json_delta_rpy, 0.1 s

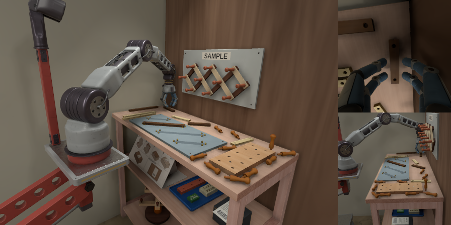R 992 254 40, 4 -1 -100, 97 -26 4, 32, tips 18 -24 146, 18 25 146, -18 24 146, -18 -25 146. Base. Camera 18 -700 371, 69 67 -28, 70 -71 2

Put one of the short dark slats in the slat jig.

{"arm": {"position": {"x": 0.0, "y": -0.2, "z": -4.3}, "rotation": {"roll": 0.1, "pitch": 0.7, "yaw": 0.0}, "index": {"index_x": 0.0, "index_y": -1.1, "index_z": 0.0}}}
